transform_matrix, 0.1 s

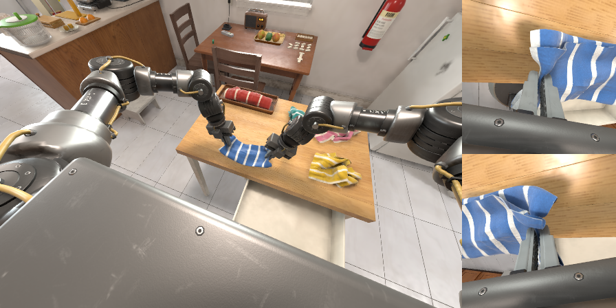R 505 4 943, 0 31 -95, 0 -95 -31, 5. L 505 198 944, 0 -31 -95, 0 -95 31, 6. Base. Camera 115 26 1519, 50 20 -84, 37 -93 0
right matrix: 1.000 0.004 -0.001 0.505 0.004 -0.952 0.306 0.004 0.001 -0.306 -0.952 0.943; gripper: 0.005
left matrix: 1.000 -0.001 0.001 0.505 0.000 -0.950 -0.311 0.198 0.001 0.311 -0.950 0.944; gripper: 0.006
base: 0.000 0.000 0.000

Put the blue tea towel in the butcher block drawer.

right matrix: 1.000 0.002 0.009 0.481 -0.001 -0.951 0.308 -0.037 0.009 -0.308 -0.951 0.943; gripper: 0.004
left matrix: 1.000 -0.006 0.015 0.480 -0.001 -0.949 -0.315 0.158 0.016 0.315 -0.949 0.943; gripper: 0.004
